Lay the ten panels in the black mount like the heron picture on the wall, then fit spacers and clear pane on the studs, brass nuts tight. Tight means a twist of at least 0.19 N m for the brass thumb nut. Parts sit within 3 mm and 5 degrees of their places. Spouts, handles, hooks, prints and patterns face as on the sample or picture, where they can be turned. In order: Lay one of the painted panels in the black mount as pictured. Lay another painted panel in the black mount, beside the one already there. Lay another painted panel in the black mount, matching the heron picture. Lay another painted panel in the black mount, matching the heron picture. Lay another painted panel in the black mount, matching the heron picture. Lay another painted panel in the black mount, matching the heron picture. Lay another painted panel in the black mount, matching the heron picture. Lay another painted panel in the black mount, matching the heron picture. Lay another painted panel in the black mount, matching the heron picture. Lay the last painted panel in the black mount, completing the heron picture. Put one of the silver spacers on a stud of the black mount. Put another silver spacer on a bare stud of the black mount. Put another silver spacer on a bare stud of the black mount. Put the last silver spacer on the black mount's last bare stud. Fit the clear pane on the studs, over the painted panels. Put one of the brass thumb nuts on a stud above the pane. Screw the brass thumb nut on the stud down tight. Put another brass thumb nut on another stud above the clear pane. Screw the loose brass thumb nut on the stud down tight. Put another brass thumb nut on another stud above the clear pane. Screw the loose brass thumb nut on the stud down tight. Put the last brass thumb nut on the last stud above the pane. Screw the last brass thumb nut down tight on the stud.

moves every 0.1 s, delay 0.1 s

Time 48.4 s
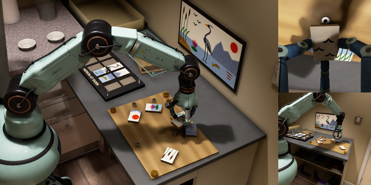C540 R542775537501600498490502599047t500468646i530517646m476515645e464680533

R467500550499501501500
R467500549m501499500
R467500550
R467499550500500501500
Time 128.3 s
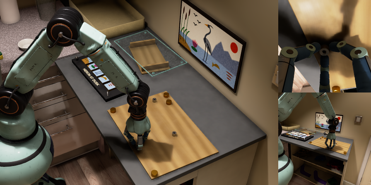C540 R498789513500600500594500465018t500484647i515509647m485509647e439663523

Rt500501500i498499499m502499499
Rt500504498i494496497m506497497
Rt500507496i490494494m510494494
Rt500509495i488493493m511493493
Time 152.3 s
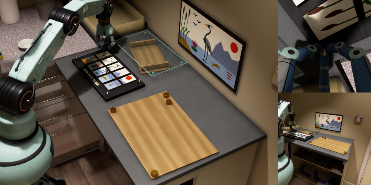C540 R455786681500600500411500546013t500485646i512507645m487506646e422704604

Rt500508496i492495496
Rt500506497i494496497m507496497
Rt500502499i498499499m502499499
Rt500499500i501500500m499500500
Rt500497500i503501500m497501500
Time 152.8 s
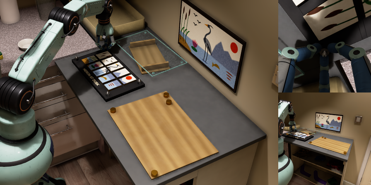C540 R455786681500600500411500546014t500485646i513507646m487507646e422704604

Rt500497500i503501500m497501500
hold
Rt500498500i501501500m498502500
Ri501501500
R500499500
R500496500t500499501i502501501
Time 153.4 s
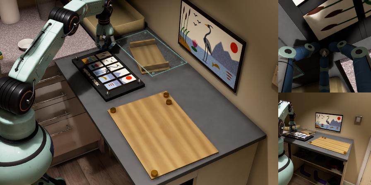C540 R455786681500600500411500546022t500481646i516509646m483509646e422704604

R500490500m499501501
R500482500
R500477500
R500481500
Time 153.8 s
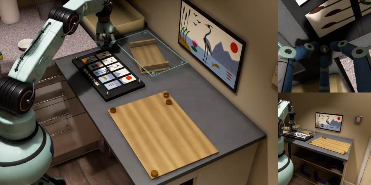C540 R455782681500600500411500546024t500480647i518510647m482510647e421702603

R500487501
R500493501
hold
hold
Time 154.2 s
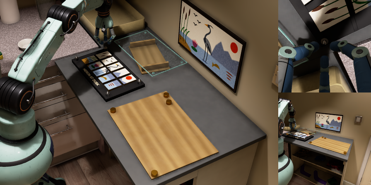C540 R455775682500600500411500546025t500480647i518510647m482510647e421701603

hold
B498498500
B492491500
B484483500
B477476500
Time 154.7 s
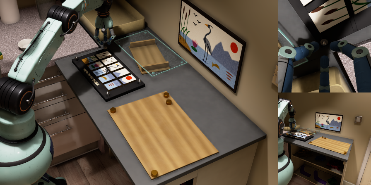C540 R455776679500600500411500546025t500480647i518510647m482510647e419701598

B473472500
B473473500
B478477500
B485484500
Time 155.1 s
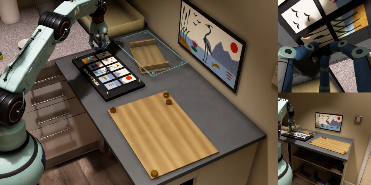C540 R448775663500600500411500546025t500480647i518510647m482510647e413701584

B493493500
hold
hold
hold
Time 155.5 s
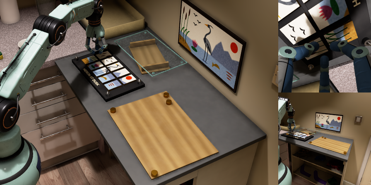C540 R446775660500600500411500546025t500480647i518510647m482510647e412701581

hold
hold
hold
hold
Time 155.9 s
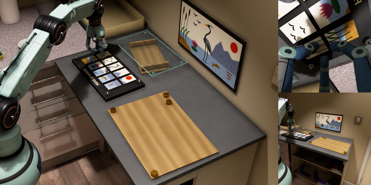C540 R446775660500600500411500546025t500480647i518510647m482510647e412701581

R506501497499500497500t500490500i509505500m492505500
R513501494499500494500t500478500i519511500m481511500
R524500489498499489500t500470500i526515500m474515500
R535499485497499483500i520512500
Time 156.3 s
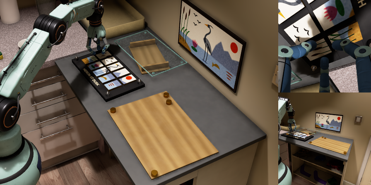C540 R449776659504600499411504546042t500470647i525514647m475514647e412700581

R544497481496497478500t500488499m488507499
R549492480496494475500
R550487482496491473500
R549483484497488471500
